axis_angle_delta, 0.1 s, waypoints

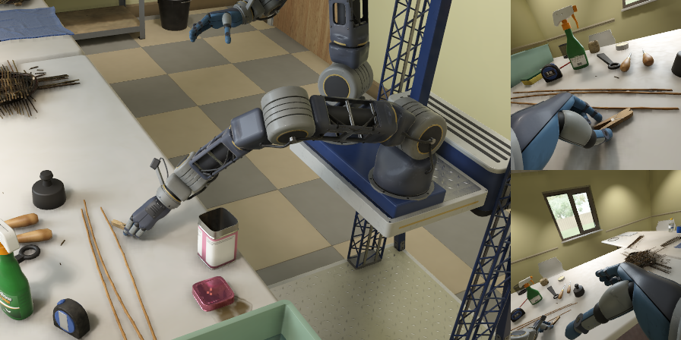R 488 -368 365, 65 63 -42, 70 -71 2, 81, tips 13 -10 103, 18 89 104, 3 90 105, -11 90 102. L 815 -113 12, 29 -46 -84, -84 -54 0, 9, tips 13 -24 105, 13 -55 106, 6 -36 62, -9 -34 55. Camera 1208 1086 1022, -44 -71 -55, -87 48 6

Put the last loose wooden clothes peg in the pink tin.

right position: 0.0 0.0 0.0; rotation: -0.29 -0.94 0.17 0.1
left position: -0.1 0.0 -0.2; rotation: 0.42 0.89 -0.17 0.1; gripper: 0.0; thumb: -0.1 -0.7 0.0; index: 0.1 0.7 0.0; middle: 0.0 0.0 0.0; ring: 0.0 0.0 0.0
